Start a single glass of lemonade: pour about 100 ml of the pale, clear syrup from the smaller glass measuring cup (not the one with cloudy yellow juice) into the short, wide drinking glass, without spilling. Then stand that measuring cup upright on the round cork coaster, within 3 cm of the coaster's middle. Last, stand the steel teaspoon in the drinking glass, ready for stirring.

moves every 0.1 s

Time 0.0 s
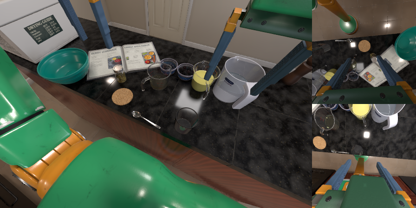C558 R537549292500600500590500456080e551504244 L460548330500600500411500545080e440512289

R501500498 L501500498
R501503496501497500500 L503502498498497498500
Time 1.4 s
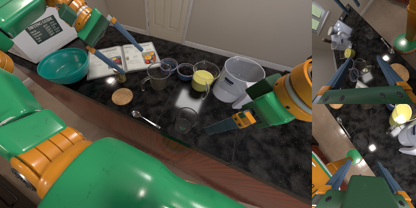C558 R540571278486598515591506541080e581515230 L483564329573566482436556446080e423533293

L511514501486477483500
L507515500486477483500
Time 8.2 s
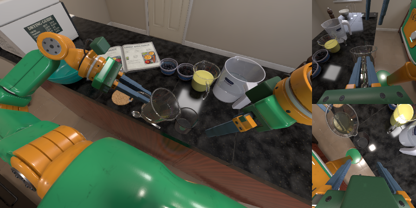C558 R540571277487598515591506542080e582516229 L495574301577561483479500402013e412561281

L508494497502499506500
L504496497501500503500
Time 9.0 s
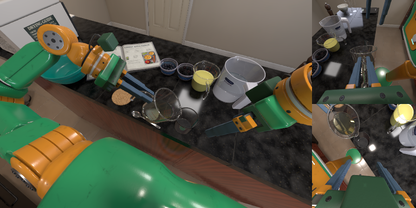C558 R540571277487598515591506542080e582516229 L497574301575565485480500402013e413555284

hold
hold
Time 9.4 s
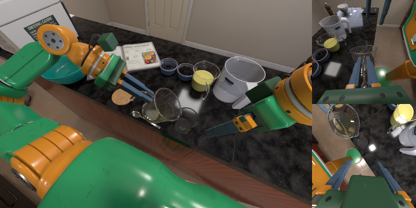C558 R540571277487598515591506542080e582516229 L497574301575565485480500402013e413555284

hold
hold
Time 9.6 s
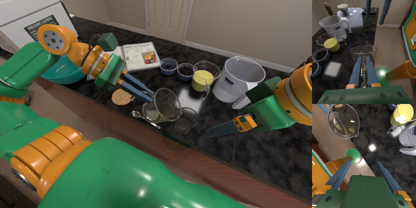C558 R540571277487598515591506542080e582516229 L497574301575565485480500402013e413555284

hold
hold
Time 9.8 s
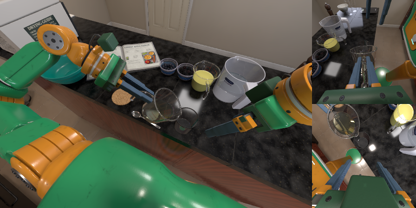C558 R540571277487598515591506542080e582516229 L497574301575565485480500402013e413555284

L503496497501500503500
L507493497502500507500
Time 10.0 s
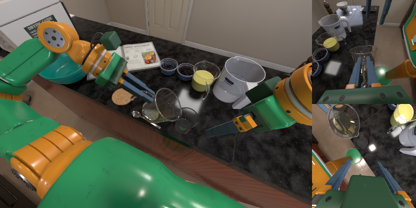C558 R540571277487598515591506542080e582516229 L498573300572568485480500402013e413553285

L509492496502500509500
L509491496502500509500
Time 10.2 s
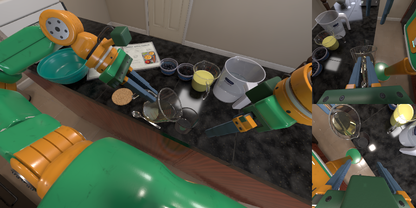C558 R540571277487598515591506542080e582516229 L500572300566574486480500402013e415545288

L508492496502500508500
L507493497502500507500
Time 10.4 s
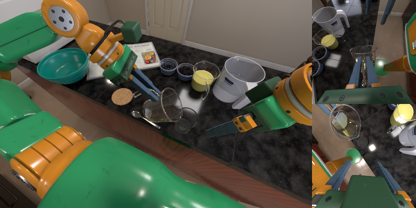C558 R540571277487598515591506542080e581516229 L501571299560579487480500402013e418538290

L505494497502500506500
L504494497502500505500
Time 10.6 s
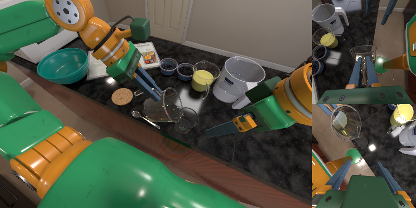C558 R540571277487598515591506542080e582516229 L502570299556582488480500402013e421533291

L505494497501500505500
L505493497501500505500
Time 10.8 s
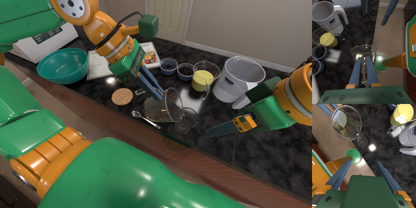C558 R540571277487598515591506542080e582516229 L503569299552585489480499402013e423529292

L505494498502500505500
L505494498502500505500
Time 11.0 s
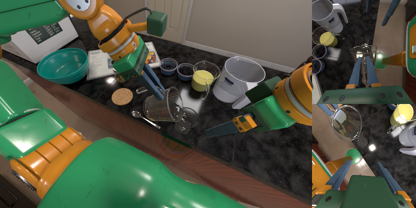C558 R540571277487598515591506542080e582516229 L504568299548587490480500402013e426526292

L505494497501500506500
L505494497501500506500
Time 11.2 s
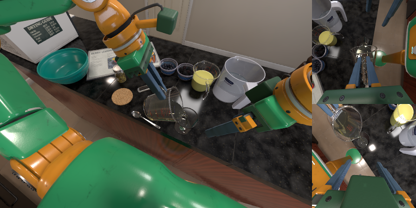C558 R540571277487598515591506542080e582516229 L505567298543590490480499402013e429522292

L505495497502500505500
L505495497502500505500e515490503
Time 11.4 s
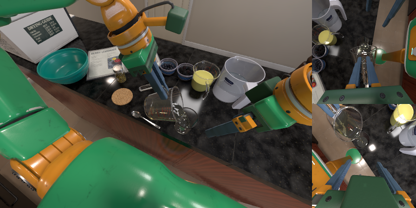C558 R540571277487598515591506542080e581516229 L506566298539592492480500402013e433519292

L505494497501500506500
L505495498501500505500
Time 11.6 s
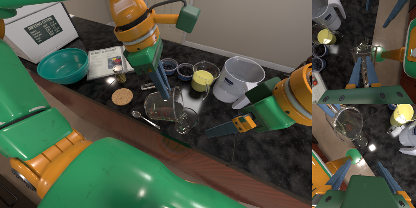C558 R540571277487598515591506542080e582516229 L508565298534594492480499402013e436516293

L503496498
hold
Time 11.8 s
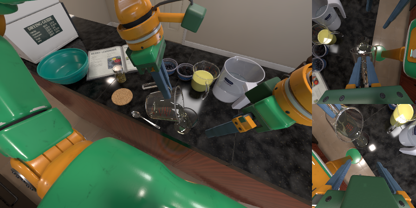C558 R539571277487598515591506542080e581516229 L508565298533594493480500402013e438515292

L499498498500500500500
hold
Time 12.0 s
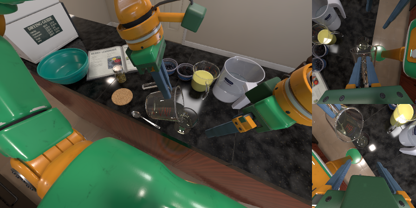C558 R540571277487598515591506542080e582516229 L508565298533594493480500402013e438515292

hold
hold
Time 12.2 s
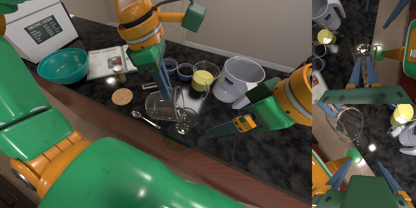C558 R540571277487598515591506542080e582516229 L508565298533594493480500402013e438515292

hold
hold
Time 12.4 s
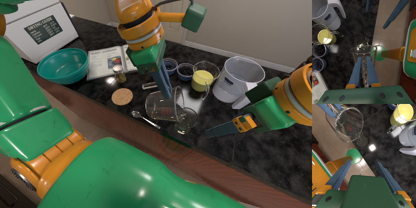C558 R540571277487598515591506542080e581516229 L508565298533594493480500402013e438515292

hold
L499499498
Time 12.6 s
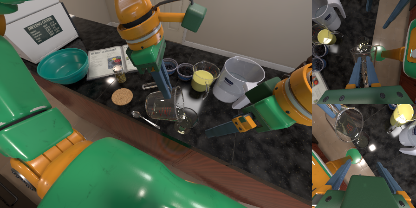C558 R540571277487598515591506542080e581516229 L508565298533594493480500402013e438515292

L496501499500500496500
L493504500499500491500
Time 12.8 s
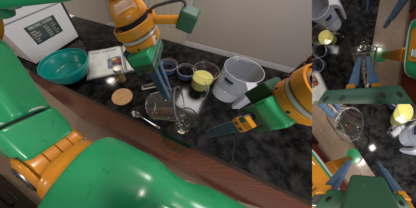C558 R539571277487598515591506542080e581516229 L507566298538592493480501402013e436516293

L488507501497500488500
L485508501496500487500
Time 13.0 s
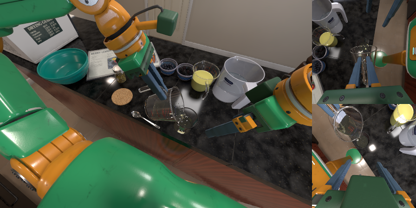C558 R540571277487598515591506542080e581516229 L505568299548587490480500402013e429523293

L484509501496500485500
L486509500497500484500
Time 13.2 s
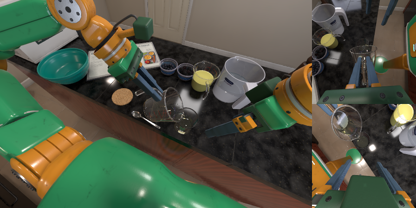C558 R540571277487598515591506542080e582516229 L502570299559580488480500402013e422532291

L487509500497500485500
L488508500497500486500
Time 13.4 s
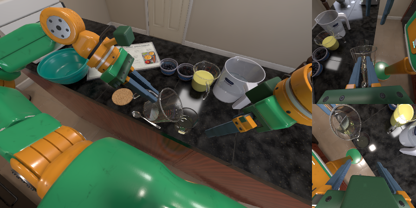C558 R540571277487598515591506542080e582516229 L499572300568572486480500402013e416544289

L490505499497500489500
L493503499498500493500
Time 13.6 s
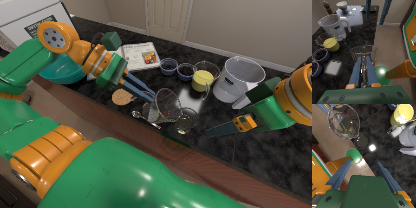C558 R540571277487598515591506542080e582516229 L497573300574566485480500402013e413553285

L497501499499500496500
hold
